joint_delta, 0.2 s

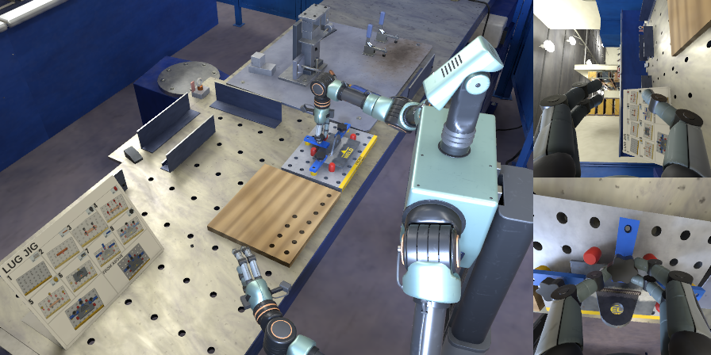R joints 21 49 66 45 -94 74, 465 -601 64, -1 0 -100, -4 -100 0, 26, tips 0 -23 144, 12 23 146, -12 18 145. L joints -15 42 116 125 -32 -85, 500 199 256, 65 -76 2, 5 2 -100, 55, tips 0 37 145, 12 -35 146, -12 -35 146. Torso joints 927. Base. Camera 168 953 1283, 24 -70 -67, -96 -29 -3

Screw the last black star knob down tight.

R504499494498500499485t500515495i500487496m500493498 L500500501497501503501i500500500m500500500 B500500500
